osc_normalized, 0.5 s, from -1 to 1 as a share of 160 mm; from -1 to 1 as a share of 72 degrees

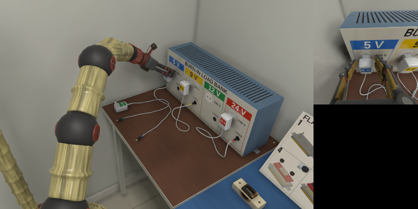R 830 450 173, 80 -14 -58, -16 -99 2, 61. Base. Camera -22 -417 883, 53 59 -62, 75 -66 1

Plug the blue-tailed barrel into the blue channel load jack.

[-0.428, -0.019, 0.072, -0.017, 0.056, 0.001, 0.58, 0.000, 0.000, 0.000]
